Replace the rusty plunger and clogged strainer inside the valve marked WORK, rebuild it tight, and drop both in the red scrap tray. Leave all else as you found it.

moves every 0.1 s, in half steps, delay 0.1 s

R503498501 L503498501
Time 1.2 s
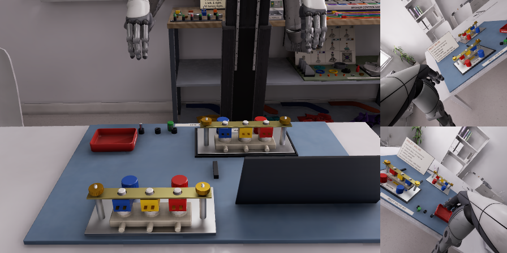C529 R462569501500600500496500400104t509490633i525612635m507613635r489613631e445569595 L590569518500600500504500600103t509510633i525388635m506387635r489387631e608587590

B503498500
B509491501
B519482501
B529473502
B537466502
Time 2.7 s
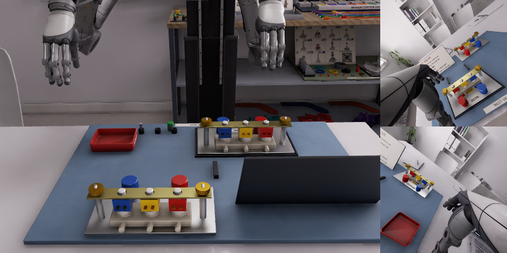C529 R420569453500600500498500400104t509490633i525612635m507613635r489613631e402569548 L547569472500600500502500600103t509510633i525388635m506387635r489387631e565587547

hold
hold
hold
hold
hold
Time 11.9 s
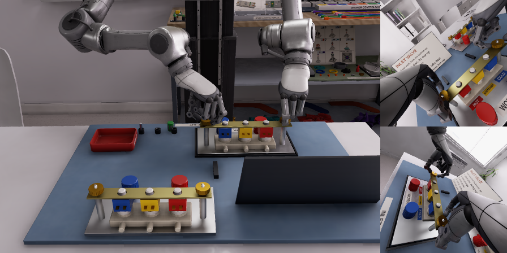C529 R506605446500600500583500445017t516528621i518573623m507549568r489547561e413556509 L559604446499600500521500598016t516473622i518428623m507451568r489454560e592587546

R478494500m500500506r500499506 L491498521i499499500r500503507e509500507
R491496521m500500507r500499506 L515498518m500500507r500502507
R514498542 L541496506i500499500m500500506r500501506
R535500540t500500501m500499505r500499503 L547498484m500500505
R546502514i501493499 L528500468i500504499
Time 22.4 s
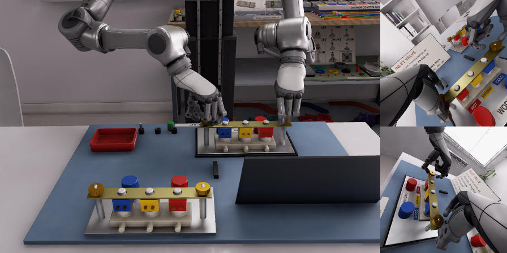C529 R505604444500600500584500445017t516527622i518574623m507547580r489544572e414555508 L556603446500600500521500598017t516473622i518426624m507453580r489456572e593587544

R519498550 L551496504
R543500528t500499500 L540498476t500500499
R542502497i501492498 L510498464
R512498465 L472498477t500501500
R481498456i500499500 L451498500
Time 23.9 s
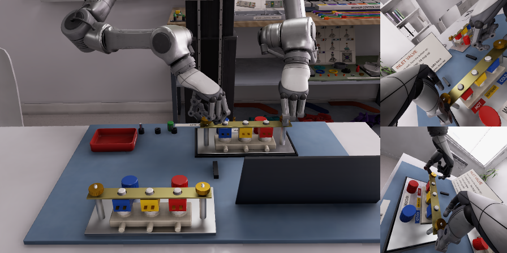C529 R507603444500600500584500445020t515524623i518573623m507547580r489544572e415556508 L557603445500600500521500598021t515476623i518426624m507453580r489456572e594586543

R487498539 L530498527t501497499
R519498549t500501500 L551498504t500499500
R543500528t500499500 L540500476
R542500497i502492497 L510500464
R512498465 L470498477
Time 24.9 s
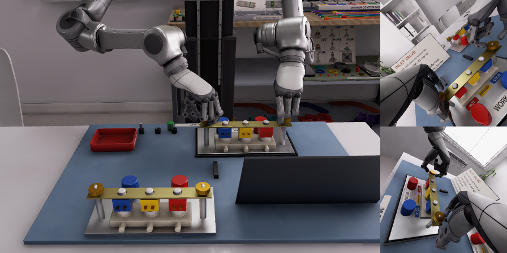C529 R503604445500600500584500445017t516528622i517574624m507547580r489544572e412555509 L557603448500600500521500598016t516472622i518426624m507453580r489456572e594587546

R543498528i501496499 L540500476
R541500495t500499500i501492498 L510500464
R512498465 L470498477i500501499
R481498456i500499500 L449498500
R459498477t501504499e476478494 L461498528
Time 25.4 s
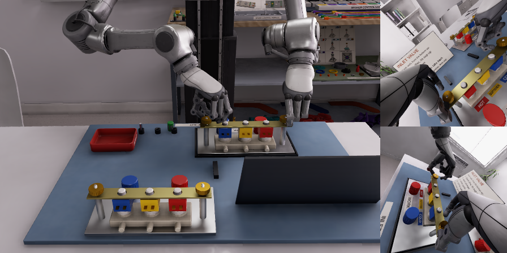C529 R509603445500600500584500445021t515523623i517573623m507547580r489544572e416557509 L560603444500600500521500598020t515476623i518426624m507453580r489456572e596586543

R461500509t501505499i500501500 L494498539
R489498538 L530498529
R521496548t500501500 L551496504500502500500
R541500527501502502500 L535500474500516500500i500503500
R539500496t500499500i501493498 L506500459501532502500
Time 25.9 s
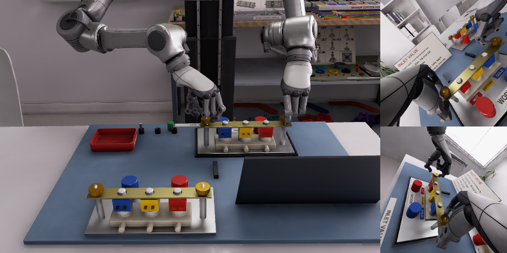C529 R506603450500600500584500445018t516528622i517577624m507547580r489544572e411556511 L563603447501600500522500598018t516472622i517424624m507453580r489456572e597587547

R519498476500502500500i500498499 L482498475500540500500
R493498477500502500500i500499500 L474498499500540500500
R479498491499504498500t501503500 L481496518500542500500
R480500503499504498500t501505500 L495498519501542502500
R488508507500504500500 L504508511501540502500
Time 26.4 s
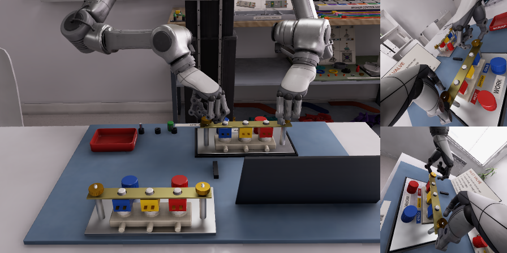C529 R508603446500600500582500443018t516526622i517574623m507547580r489544572e415557509 L559603445501600500555500584018t516474622i517426624m507453580r489456572e606582540

R496514506t500501500 L504514505501538502500
R501512504500502500500 L503510501501524502500
R501504502 L501502502498510501500
hold
Ri500501501 L499500503500500500500
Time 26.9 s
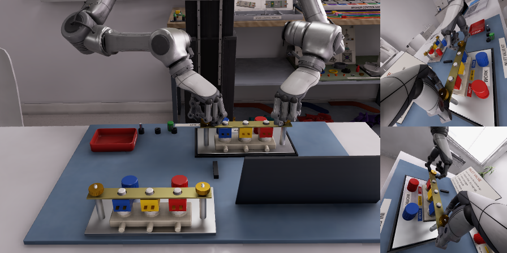C529 R507606447500600500581500441016t516528622i518573623m507547580r489544572e414558511 L560605446500600499572500570016t516472622i517426624m507453580r489456572e614578538

Rt500502500i500499501 Lt500498500i500502500
R498492501t501505500i501495500 L501492502t501495500i501505500
R498486501 L501486502
Rt501505500i501494500 L501486502t500498500i500502500
Rt500501499i500498499 L499492503t500498499i500503498m500500499r500500499
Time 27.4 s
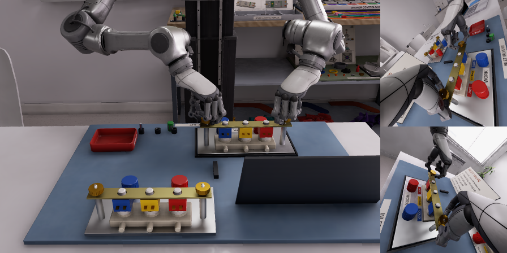C529 R507604446500600500581500441012t516531623i518571624m507547580r489544572e414558511 L560604446500600500572500570012t516470623i518429624m507453580r489456572e614578538

Rt500504499i500496498m500500499r500500498 Lt500495498i500506497m500500497r500500497
Rt501507498i501493497m500500496r500500497 Lt500492498i501508497m500500496
R499494503t500508498i501492497r500500497 L499494503t500492498r500500497
R499490503t500508498i501491497m500500497r500500497 L499490503t500492498m500500497r500500497
R501488502t500508498m500500497r500500497 L501488502t500492498i501508498m500500497r500500497
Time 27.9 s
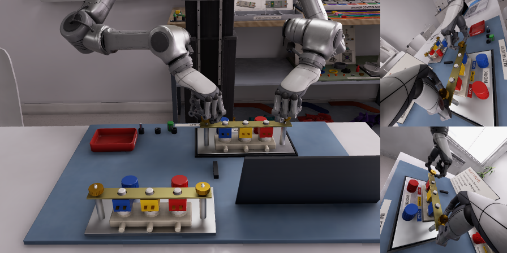C529 R506604446500600500581500441010t517533622i518570624m507547576r489544569e413557510 L560603446500600500572500570011t517469622i518430623m507453576r489456568e614578538

R501488502t500508498m500500497r500500497 L501488502t500492498m500500497r500500497
Rt500508498m500500497r500500497 Lt500492498i501508497m500500497r500499497
Rt500508498m500500497r500501497
R499498503 Lt500493498m500500497r500499497
Rt500508498m500500497r500501497
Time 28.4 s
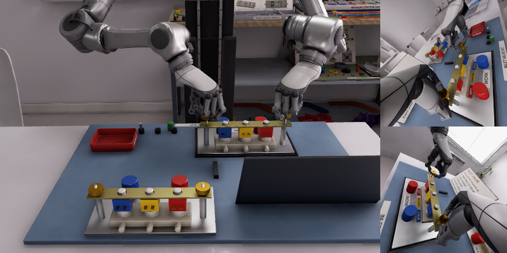C529 R507602446500600500581500441010t517533622i518570624m507547572r489544564e413557510 L560602446500600500572500570011t517468622i518430624m507453572r489455564e615577537

R499494503 L499494503t500492498m500500497r500499497
R501478502t500508498m500501497r500501498 L499478503
R494464502500504500500 L504464505500496500500t500492498m500499498r500499499
R465472505500520500500t500508498r500501499 L532472516500474500500
R434492506500540500500t500508498m500501499 L558494527500450500500
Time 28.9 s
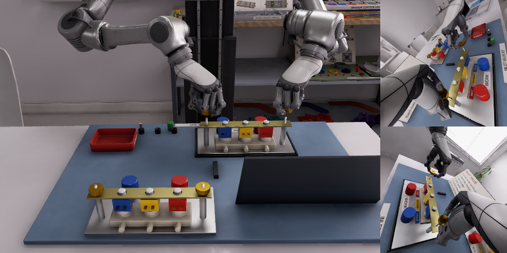C529 R506598446500600500580500439010t517533622i518570624m507548568r489546561e412555509 L561597446500600500570500572011t517469622i518430624m507452568r489454560e615576536

R415514507500552500500t500508498 L568530536500440500500
R411530509498556501500t500508498 L562560534500444500500
R413544508499556503500t500508498 L545580523500460500500
R419554506501552502500t500508498 L528588513501474497500
R437564503501540502500t500508498 L513580506
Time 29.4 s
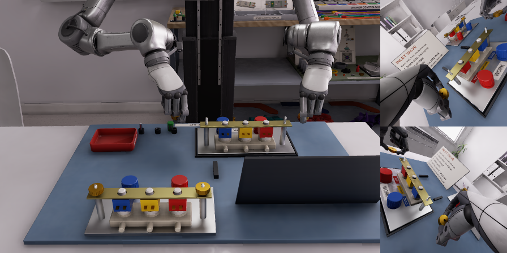C529 R485604448500600500544500410011t517533622i518570624m507549567r489546561e406564525 L575609453499600500533500594011t517469622i518430624m507452568r489454561e612583554

R458570503499526503500t500508498 L504568505499496498500
R480570503498514501500t500508498 L501550504
R495562504t500508498 L499536503
R499548503t500508498e510510509 L499516503
R498534501t500508498 L501506502t500492498
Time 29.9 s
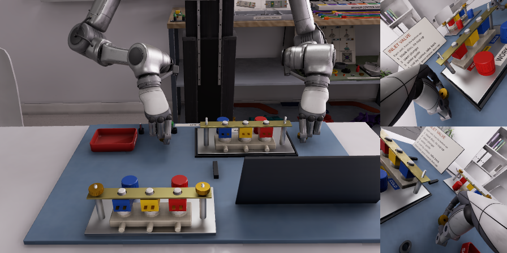C529 R477621448500600500529500404011t517533622i518570624m507549567r489546561e408571536 L576624454500600500530500595011t517469622i518430624m507452568r489454561e608586560

R498518501t500508498
R501506504t500508498 Lt500492498
Rt500508498 Lt500492498
Rt500508498 Lt500492498
Rt500508498 Lt500492498
Rt500508498 Lt500492498
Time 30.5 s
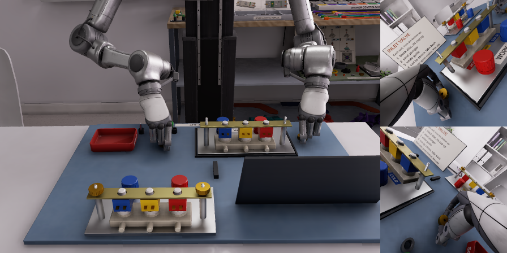C529 R477624448500600500529500404011t517533622i518570624m507549567r489546560e409572537 L576624453500600500530500595011t517469622i518430623m507452568r489454561e608586560

R501498502t500508498 Lt500492498
R503498501t500508498 Lt500492498
Rt500508498 Lt500492498
Rt500508498 Lt500492498
Rt500508498 Lt500492498
Rt500508498 Lt500492498
Rt500504499i501496499 Lt500496499i501504499
R498500501t500501500i500499500 Lt500500499i500501500
Rt500499500i500501500 L499500503t500501500i500499500
hold
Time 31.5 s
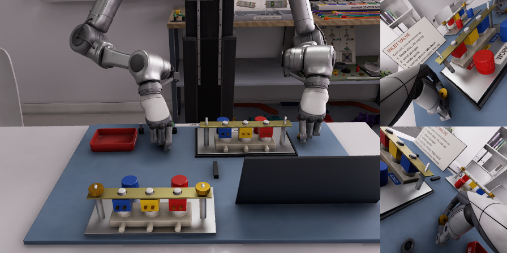C529 R477624448500600500529500404012t517532623i518570624m507549567r489546560e409572537 L576624453500600500530500595012t516469622i518430624m507452568r489454561e608586560

R501500502t500499500i500502500 Lt500501500i500499500
R501498502 L500496500i500498500
R501482502t499495499i499506500m500500501r500500501 L500480500t499505500i499494500m500500501
R501456502t498491499i498510500m500499506r500498505 L500454500t499508500i499491500m500501506r500502505
R509436501500504500500r500497507 L496436495498492501500r500501506
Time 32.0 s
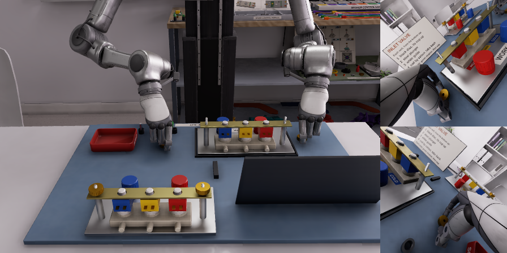C529 R477623448500600500529500404015t516529623i518573624m507549567r489546561e409572537 L576623453500600500530500595016t516472622i518427624m507452568r489454561e608586560

R523430500500510500500i499504500m500500506r500498507 L488428485498480501500m500500507r500501506
R546442497498522501500m500500506r500499506 L468440474498466501500m500500506r500501506
R573464495496534501500m500500506 L448462464496456501500m500500505
R590484495496536501500m500499505e607536472 L437484471496462500500r500501503e429510461
R595490497497530499500e606526470 L441494486m500500502r500500502e467502470
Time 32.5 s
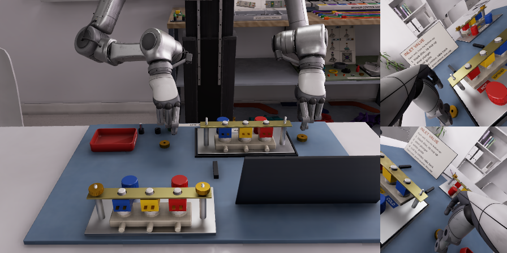C529 R486609447500600499515499401027t515521622i517580624m507548577r489543570e417574532 L570608448499600498509502600026t515479622i517420624m507453578r489456570e598588553

R584494500498520501500e587516475 L461498498
R565496501e561508481 L482498503500500500500
R537498503 L494498502
R516498502r500500501
hold
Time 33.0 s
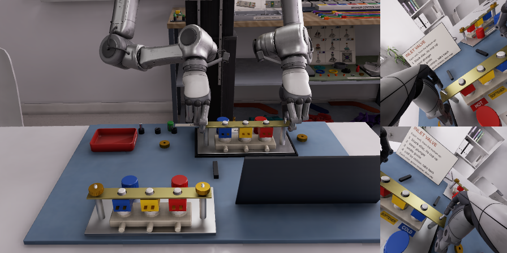C529 R505608447499600497500497400027t515521622i517580624m507547580r489543571e436579527 L562608446500600497500503600026t515479622i517420624m507453580r489456572e593588549

hold
hold
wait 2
L501500502
hold
hold
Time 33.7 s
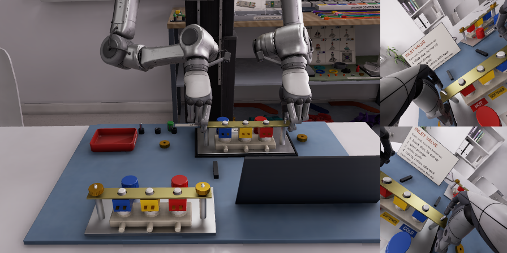C529 R505608447500600497500497400027t515521622i517580624m507547580r489543572e437579526 L562608446500600497501503600026t515479622i517420624m507453580r489456572e593588549

hold
Rt500503501i500496500 Lt500497500i500504500
Rt501506500i501493500 Lt501493500i501507500
Rt502510500i501495500 Lt501490500i501510500
Rt501505500i501495500 Lt501496500i501505500
Rt501504500i501495500 Lt501496500i501504500
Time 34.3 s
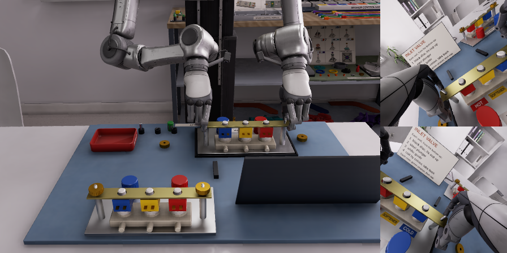C529 R505608447500600497500497400017t516528622i517575624m507547580r489543572e437579526 L562608446500600497501503600015t516472622i518427624m507453580r489456572e593588549

Rt500501499i500498499 Lt500499500i500502499
Rt500504499i500496498m500500498r500501498 Lt500495499i500506498m500500498r500500498
Rt501508498i501493497m500500496r500500497 Lt500492498i501509497m500500496r500500497
Rt500508498i501492497r500500497 Lt500491498r500500497
Rt500509498i501491497m500500497r500500497 Lt501490498i502509497m500500497r500500497
Rt500508498m500500497r500500497 Lt501491498m500500497r500500497
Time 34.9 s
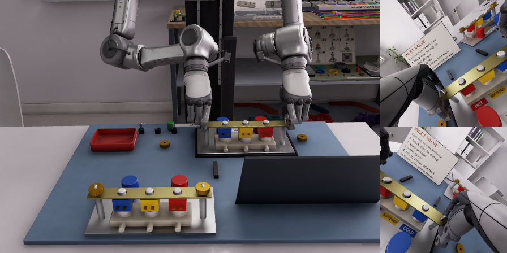C529 R505608447500600497500497400013t516530622i518572623m507547577r489543569e437579526 L562608446500600497500503600013t516471622i518429623m507453577r489456569e593588549

Rt500508498m500500497r500500497 Lt500491498m500500497r500500497
Rt500508498m500500497r500500497 Lt501491498i501509497m500500497r500500497
R499480503t500508498m500500497r500501497 L499480503t501491498m500500497r500499497
R499450503 L499450503
R500440483t500508498m500500497r500501497 L500438483t500491498m500500497r500499497
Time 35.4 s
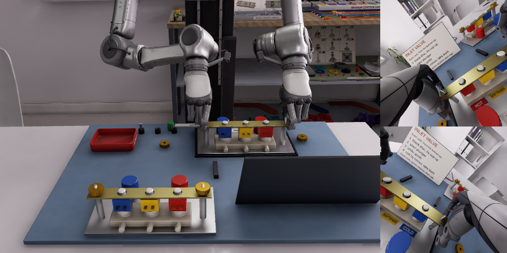C529 R505607447500600497500497400013t516530622i518572623m507547572r489544564e437578526 L562607446500600497500503600013t516470622i518429624m507453572r489456564e593588549

R500456451 L500454451
R500484421t500508498m500501498r500501498e513470446 L500484423t501491497m500499497r500499498
R499510408t500508498m500501498e516468447 L499510408
R498532413t500508498r500501499e518474457 L498532411
R499554425t500508498m500501499r500501499e521482471 L498554423
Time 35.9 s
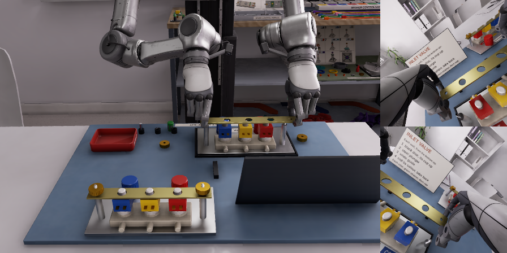C529 R505600433499600498500498400014t516530622i518571623m507548569r489545561e440573515 L562600432500600498501502600013t516470622i518429624m507452568r489454561e591584534

R499570442t500508498e521492483 L500570444
R500578461t500508498e521500494 L501578463
R499574481t500508498e519506504 L501574480
R500562494t500508498e514506508 L500562494e501500502
R499542503t500508498 L499540503e510498503
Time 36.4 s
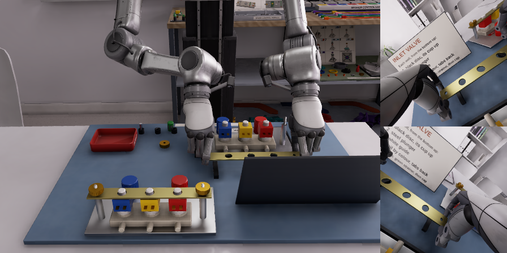C529 R505617419499600498500498400014t516530622i518572623m507549568r489546560e445571511 L562617418500600498501502600013t516470622i518429624m507452568r489454561e589581527

R500518504497500499500t500508498 L501518504e509498501
Rt500508498i501492498 Le503498497
R499498503t500508498
Rt500508498 L499498503
R499500503t500504499i501496498 Lt500496499i501505498
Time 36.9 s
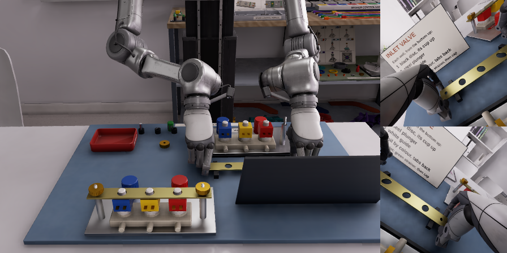C529 R505623419500600497500497400014t516530622i518572624m507549568r489546560e446572512 L562623418500600497501503600013t516470622i518429624m507452568r489454561e590581528

Rt500499500i500500499 L499500503t500500501i500501500
R501500502 Lt500501500i500499500
Rt500499500i500501500
R498498501t500499500i500501500 Lt500501500i500499500
R498496501t500499500i500501500 L501496502t500501500i500499500
R499482503t499495500i499505500m500500501r500500501 L499484503t499505500i499495500m500500501r500500501
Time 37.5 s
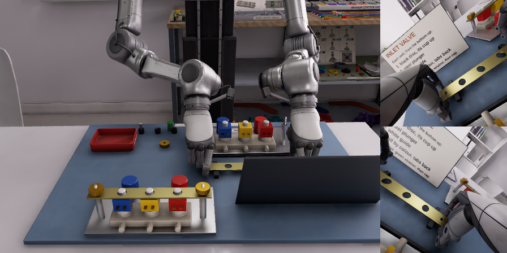C529 R505623419500600497500497400017t516528622i518573623m507549568r489546560e446572512 L562623418500600497501503600016t516472622i518427624m507452568r489454561e590581528

R501458502502500499500t499492500i499508500m500499506r500498505 L499468503502500499500t499506500i499494500m500501506r500502505
R504432509504500499500r500499506 L500446504t499504500i499496500r500502507
R510410522504500500500t499495500m500500506r500499506 L499424509504502500500t500501500m500500506r500502507
R520408541m500500506r500499506e496490489 L496414523504508500500m500500506r500501505
R531416563503500501500m500499506 L492416542502512499500m500500506r500500503
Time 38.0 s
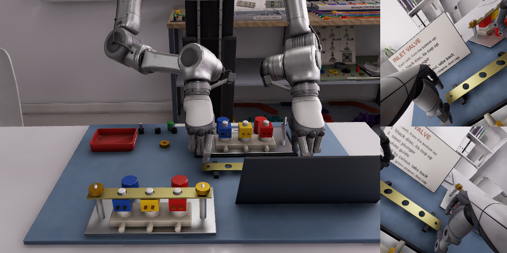C529 R506611420500600499500499400028t515520622i517581623m507548574r489545566e445570511 L562613419500600499501501600024t515477622i517422624m507453574r489456568e591580526

R540442581r500499503 L491432561502518499500r500500502
R547466595e518520523 L488448575502522499500
R546498592m500500501r500500501e504512516 L486468585502526499500
R538526577e499512515 L483486590503526501500
R524548551e502514521 L486496580503524501500
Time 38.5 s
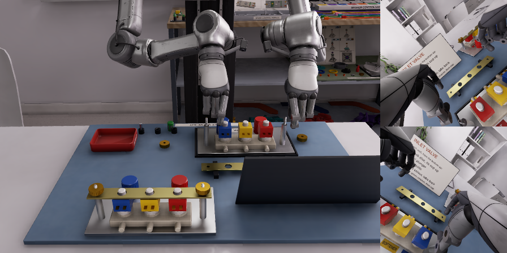C529 R516598440500600499499499400029t515519622i517582623m507547580r489544571e446573515 L559597434500600499517501599023t515477622i517422624m507453580r489457571e598581532

R512558525502500499500e502514523 L490500562502518499500
R503546507e501508513 L493500537502510499500
R499526503
L498500505501502502500
hold
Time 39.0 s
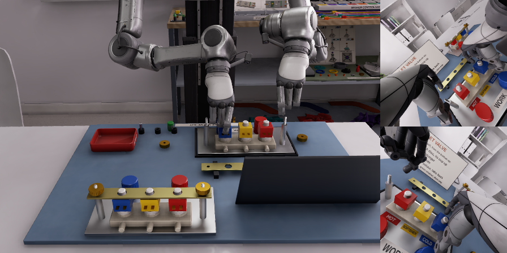C529 R519610447500600500499500400029t515519622i517582623m507547580r489544571e446576519 L557597447500600500530500596023t515477622i517422624m507453580r489457571e602584541

hold
hold
Rt500501500i500499500 Lt500498500i500503500
Rt501505500i501495500 Lt501495500i501506500
Rt501508500i501492500
Rt502510500i501490500 Lt500498500i500501500
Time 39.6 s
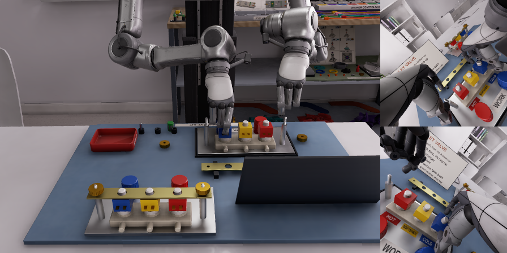C529 R519610446500600500499500400027t515521622i517580623m507547580r489544571e446576519 L557597447500600500530500595020t515475622i517424624m507453580r489457571e602584541

Rt502511500i501489500 Lt500497499i500504498m500500499r500500499
Rt500501500i500498500 Lt500499500i500501500m500500501r500500501
Rt500501499i501497498m500500499r500500499 Lt500498499i500503499m500501500r500500501
Rt500504498i501495497m500500496r500500497 Lt500496499i501504499m500500498r500500498
R499496503t500505499 Lt500499500i500500501m499500500r500499500
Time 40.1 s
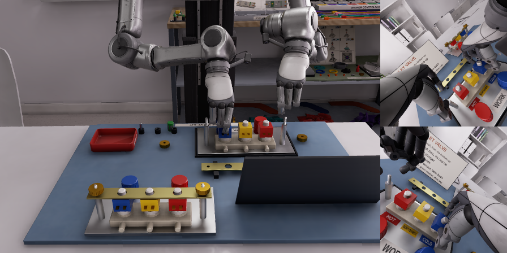C529 R519610446500600500499500400018t516526622i517574624m507547580r489544571e446576519 L557597447500600500530500595014t516471622i518428624m507453580r489457571e602584541

R499476503t500506499i500494499m500500497r500500497 Li500499501m500500501r500500501
R499456503t500506499m500500497r500500497 Lr500500501
R501438502t500506499m500500497r500500497
R494432502t500506499i501494498m500500497r500500497 L496498501
R467440502500492500500t500506499m500500497r500501497e470484484 L477498500
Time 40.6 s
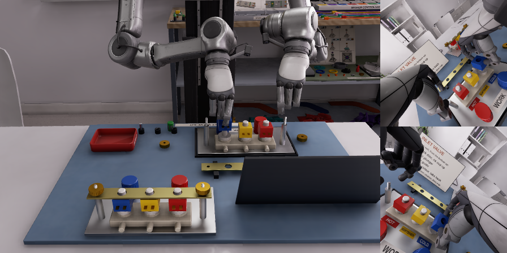C529 R519602447500600500499500400017t516527622i517573624m507547574r489544566e446575517 L557597447500600500530500595012t516470622i518428624m507453580r489457571e602584541

R433456504500484500500e431484494 L449498500
R403476505500478500500t500506499m500500497r500501497e402484512 L416498500
R389490506500476500500e388482526 L395498500
R387498507500476500500t500506499m500501497r500501498e383476535 L388496498e449494457
R391500508500476500500 L390500499e465486449
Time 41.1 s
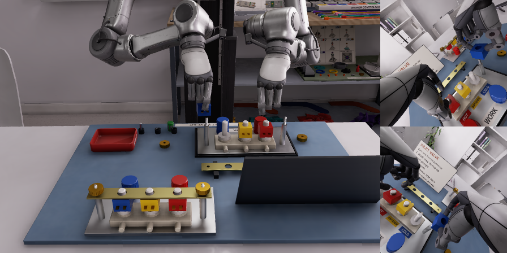C529 R502593447500600499513499401017t516527622i518573624m507547570r489545562e428571519 L542597447500600500530500595013t516470622i518428624m507453580r489457571e592585537

R412498504500480500500 L403510499e482482449
R439498504500486500500 L423524500e494482457
R469498503503492501500 L458540501e503490480
L488546502
R501496502 L503546503
